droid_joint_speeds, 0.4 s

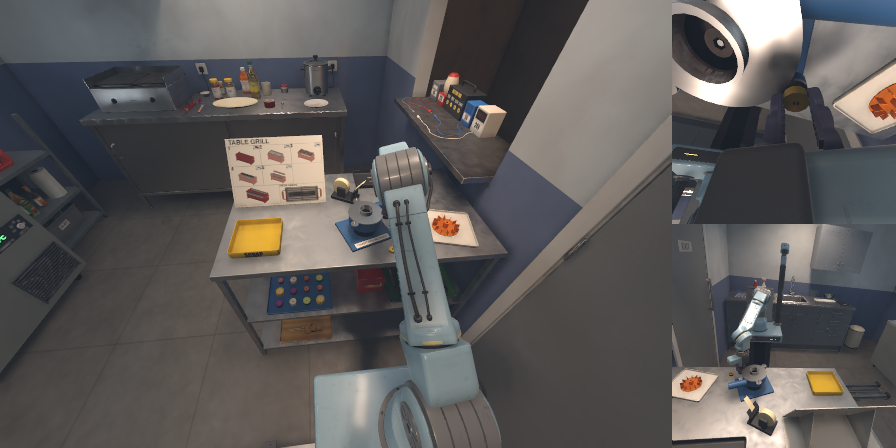R joints -5 53 -22 74 3 67 -74, 682 -75 985, 0 0 -100, 57 -82 0, 24. Torso joints 591. Base. Head -6 44. Camera 21 176 1582, 71 -7 -70, -10 -100 0

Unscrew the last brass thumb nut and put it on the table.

[0.35, -0.09, 0.59, 0.05, -0.51, -0.12, -1.82, 0.75, -0.001, 0.000, 0.000, 0.000, 0.00, 0.00]
